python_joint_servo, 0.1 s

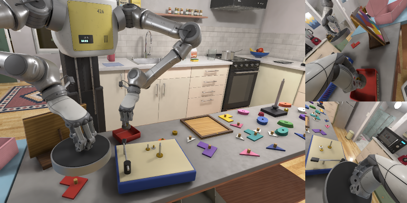R joints 42 71 -56 111 -128 48 -143, 565 -270 179, 0 0 -100, 94 35 0, 29, tips 15 29 134, 25 73 135, 6 75 135, -11 69 131. L joints 75 35 -131 122 -13 -48 106, 391 2 78, 0 1 -100, -55 83 1, 2, tips 16 -37 134, 17 -61 136, 7 -49 68, -11 -47 60. Torso joints 846. Camera 1049 -419 504, -69 62 -37, 66 75 3
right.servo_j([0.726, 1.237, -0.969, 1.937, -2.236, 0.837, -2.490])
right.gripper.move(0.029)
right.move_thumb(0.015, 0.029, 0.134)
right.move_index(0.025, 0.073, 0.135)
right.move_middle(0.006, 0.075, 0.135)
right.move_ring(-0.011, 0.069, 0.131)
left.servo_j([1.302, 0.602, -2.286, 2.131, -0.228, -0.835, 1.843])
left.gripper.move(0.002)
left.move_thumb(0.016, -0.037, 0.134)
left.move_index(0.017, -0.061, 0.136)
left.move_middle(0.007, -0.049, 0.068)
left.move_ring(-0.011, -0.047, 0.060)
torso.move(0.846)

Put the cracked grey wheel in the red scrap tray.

right.servo_j([0.727, 1.238, -0.968, 1.939, -2.235, 0.839, -2.490])
right.gripper.move(0.013)
right.move_thumb(0.013, 0.064, 0.120)
right.move_index(0.023, 0.050, 0.127)
right.move_middle(0.007, 0.061, 0.129)
left.servo_j([1.296, 0.601, -2.286, 2.125, -0.235, -0.833, 1.846])
left.gripper.move(0.001)
left.move_thumb(0.016, -0.050, 0.131)
left.move_index(0.019, -0.048, 0.131)
